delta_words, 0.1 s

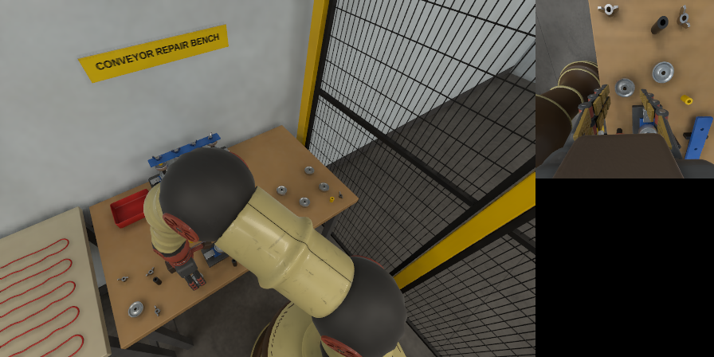R -251 874 266, 0 100 0, -54 1 84, 62. Base. Camera 937, 0 78 62, 100 0 0

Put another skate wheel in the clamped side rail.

R left 3 down 25 tipaway 0 B500500500
